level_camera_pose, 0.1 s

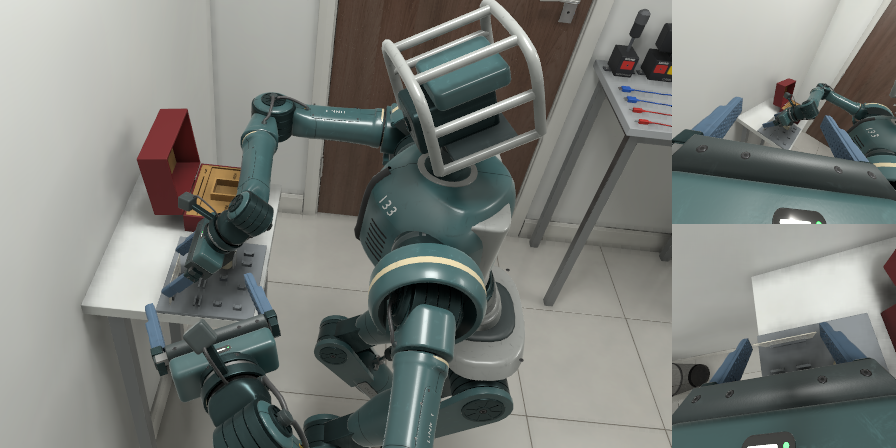R -212 882 786, -65 76 3, 5 1 100, 95. L -104 599 486, -38 13 92, 92 -10 39, 110. Base. Camera 946, 6 68 73, 100 -9 0
R447720446435576503505501600095 L474650372462513592592490539110 B500500500

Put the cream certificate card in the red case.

R447722447435576503505500600092
